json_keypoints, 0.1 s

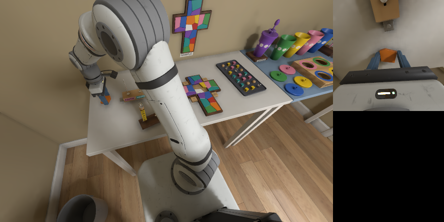R 498 287 20, 0 0 -100, -99 13 0, 48. Camera -8 128 527, 54 -18 -82, -31 -95 0
{"arm": {"points": [498.3, 287.2, 140.1, 532.1, 282.7, 20.1, 464.5, 291.9, 20.1]}}

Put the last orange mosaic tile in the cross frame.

{"arm": {"points": [498.2, 286.7, 142.3, 528.9, 282.7, 22.4, 467.7, 291.0, 22.3]}}
